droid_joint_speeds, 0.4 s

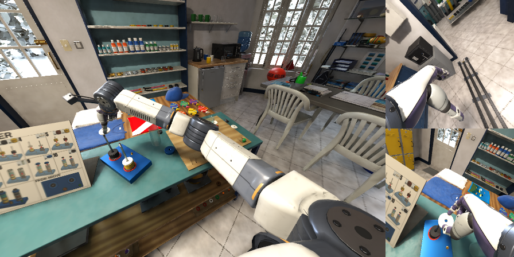R joints 81 2 -60 61 48 -71 51, 716 91 216, 3 30 -95, 99 10 6, 16, tips 15 24 124, 15 67 125, 6 45 64, -10 43 57, -22 42 51. L joints 83 134 -59 105 67 -98 61, 100 732 303, -1 0 -100, 12 -99 0, 96, tips 15 12 123, 21 -106 124, 4 -106 125, -13 -107 122, -28 -104 102. Torso joints 629. Base. Head -28 37. Camera 127 -40 555, 71 -38 -60, -47 -88 0

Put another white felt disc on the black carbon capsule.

[0.02, -0.07, -0.01, -0.09, -0.01, 0.02, -0.01, 0.98, -0.002, -0.017, 0.005, -0.002, 0.015, 0.005, 0.000, 0.000, 0.000, 0.000, 0.000, 0.000, 0.000, 0.000, 0.000, 0.00, 0.00, -0.01, -0.01, 0.00, 0.01, 0.00, 0.00, 0.000, 0.000, 0.000, 0.000, 0.000, 0.000, 0.000, 0.000, 0.000, 0.000, 0.000, 0.000, 0.000, 0.000, 0.000, 0.000, 0.000, 0.000, 0.000, 0.00, 0.00]
